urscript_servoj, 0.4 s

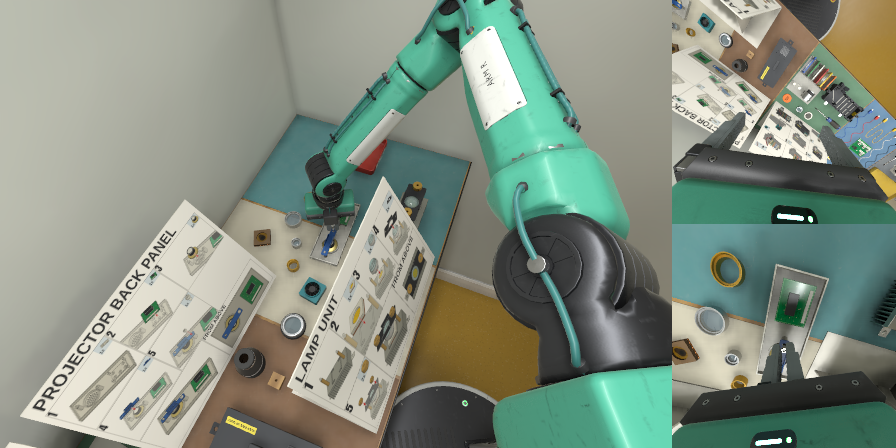R joints 42 96 -90 107 78 -43 -74, 303 -607 54, 0 0 -100, -100 2 0, 8. L joints 101 6 -80 83 -80 102 -100, 551 -82 473, 0 0 -100, 0 100 0, 110. Torso joints 809. Base. Camera 286 -143 853, 1 -50 -86, -99 8 -6
servoj([0.7286, 1.6814, -1.5654, 1.8603, 1.3694, -0.7525, -1.2832]) # right
rq_move(237) # right
servoj([1.7682, 0.1051, -1.3940, 1.4570, -1.3958, 1.7856, -1.7535]) # left
rq_move(0) # left
set_torso([0.809])
set_base([0.000, 0.000, 0.0000])

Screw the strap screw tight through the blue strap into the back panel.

servoj([0.7240, 1.6732, -1.5688, 1.8526, 1.3654, -0.7449, -1.2804]) # right
rq_move(255) # right
set_base([0.000, 0.000, 0.0002])
